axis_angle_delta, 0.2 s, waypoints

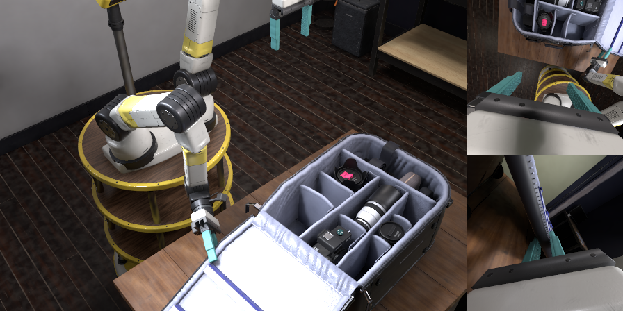R 614 -180 136, 88 -41 -24, 3 -47 88, 22. L 432 276 618, 0 0 -100, 0 -100 0, 110. Camera 1351 -655 1333, -59 45 -67, 63 77 -4

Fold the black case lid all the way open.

right position: 0.2 1.3 -1.2; rotation: 0.99 0.02 0.10 5.0; gripper: 0.0
left position: 0.0 0.0 0.0
